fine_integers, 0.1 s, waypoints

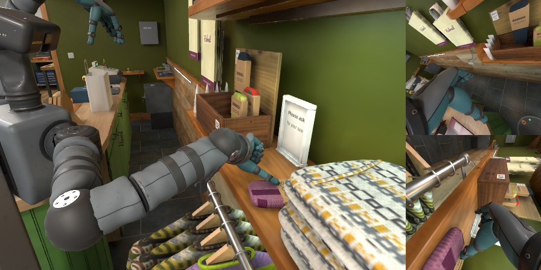R 310 -552 29, 55 -55 -63, 71 71 0, 72, tips 13 -13 122, 15 104 124, 6 43 74, -10 40 66, -22 39 59. L 323 -8 337, 0 0 -100, -100 0 0, 96, tips 15 12 123, 21 -106 124, 4 -106 125, -13 -107 122, -28 -104 102. Camera -223 -701 348, 79 48 -38, 52 -85 -1
31033,-55229,2903,8709,21097,-4160,7171,1277,-1316,12246,1542,10363,12443,634,4349,7427,-993,3987,6573,-2164,3906,5911,32338,-830,33715,22216,-22209,-29,9600,1501,1198,12309,2110,-10564,12424,399,-10618,12530,-1255,-10690,12154,-2815,-10436,10223

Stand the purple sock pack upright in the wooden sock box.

32362,-53966,2833,8726,21058,-4105,7048,1503,-1116,12337,1465,10583,12327,637,4354,7365,-998,3980,6573,-2142,3906,5917,32439,-814,33690,22209,-22206,-9,9600,1501,1198,12309,2110,-10564,12424,399,-10618,12530,-1255,-10690,12154,-2815,-10436,10223
